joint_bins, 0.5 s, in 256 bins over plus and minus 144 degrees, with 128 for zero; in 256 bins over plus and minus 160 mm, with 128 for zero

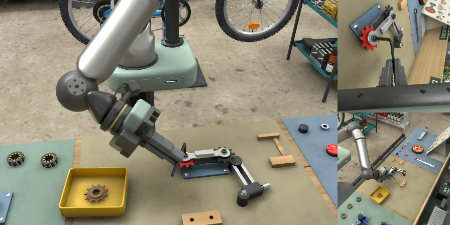R joints -21 49 -52 92 98 88 -34, 676 50 959, 38 77 -51, 21 46 86, 4. Torso joints 439. Base. Camera 1128 -21 1426, -78 10 -62, 13 99 -1

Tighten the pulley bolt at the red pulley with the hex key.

128 128 128 129 129 127 128 0 128 128 128 128
